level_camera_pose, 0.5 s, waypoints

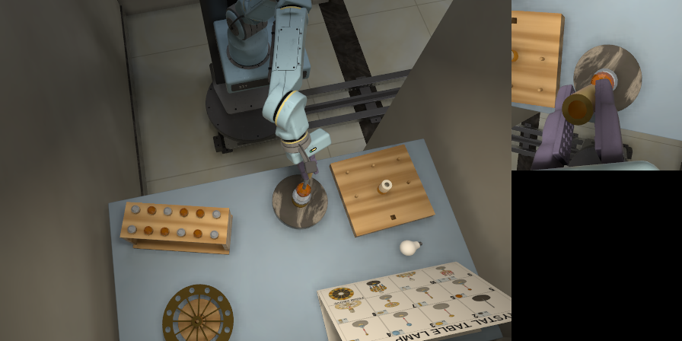R 108 904 329, 31 81 -50, -85 0 -52, 17. Base. Camera 1947, -2 94 35, 100 2 0
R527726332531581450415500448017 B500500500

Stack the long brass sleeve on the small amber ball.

R527731332530581450415500448000
